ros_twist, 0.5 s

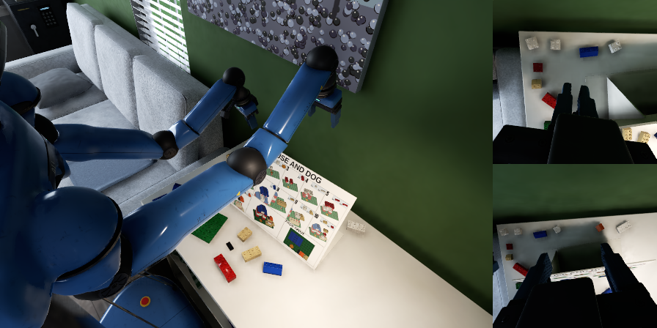R 785 -139 424, 34 4 -94, 11 -99 0, 73. L 736 133 261, 31 -9 -95, -18 -98 3, 12. Base. Camera 126 -548 978, 45 53 -72, 76 -65 0

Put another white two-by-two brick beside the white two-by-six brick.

right_twist: {linear: {x: 0.000, y: 0.000, z: 0.000}, angular: {x: 0.00, y: 0.00, z: 0.00}}
right_gripper: {position: 0.073}
left_twist: {linear: {x: 0.085, y: 0.010, z: 0.004}, angular: {x: -0.01, y: -0.03, z: 0.29}}
left_gripper: {position: 0.012}
cmd_vel: {linear: {x: 0.000, y: 0.000}, angular: {z: 0.000}}
